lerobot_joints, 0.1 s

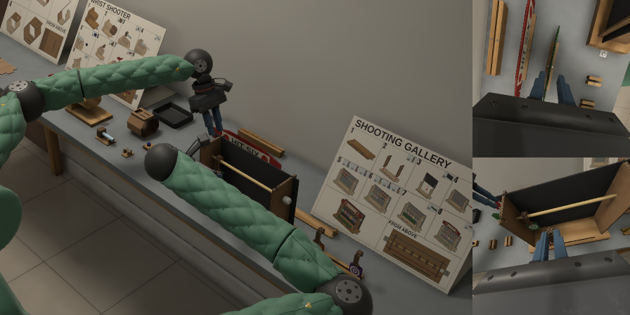R joints 91 33 -77 126 -136 102 86, 724 -22 176, 80 -5 -60, -5 -100 1, 11. L joints 97 34 -90 69 -67 84 -59, 973 189 103, -2 -37 -93, -100 5 0, 24. Torso joints 463. Base. Camera -215 -821 1124, 64 50 -58, 64 -77 4
{"right_j1.pos": 91.2, "right_j2.pos": 32.7, "right_j3.pos": -76.9, "right_j4.pos": 125.9, "right_j5.pos": -135.7, "right_j6.pos": 102.1, "right_j7.pos": 85.5, "right_grip.pos": 10, "left_j1.pos": 97.5, "left_j2.pos": 34.2, "left_j3.pos": -90.3, "left_j4.pos": 68.5, "left_j5.pos": -67.3, "left_j6.pos": 83.8, "left_j7.pos": -58.8, "left_grip.pos": 22, "t1.pos": 462.7, "forward.pos": 0.0, "left.pos": 0.0, "turn_left.pos": 0.0}

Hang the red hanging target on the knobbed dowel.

{"right_j1.pos": 92.8, "right_j2.pos": 30.8, "right_j3.pos": -79.1, "right_j4.pos": 121.7, "right_j5.pos": -135.7, "right_j6.pos": 99.3, "right_j7.pos": 85.4, "right_grip.pos": 0, "left_j1.pos": 97.6, "left_j2.pos": 34.2, "left_j3.pos": -90.3, "left_j4.pos": 68.5, "left_j5.pos": -67.3, "left_j6.pos": 83.8, "left_j7.pos": -58.7, "left_grip.pos": 22, "t1.pos": 461.4, "forward.pos": 0.1, "left.pos": 0.1, "turn_left.pos": 0.0}
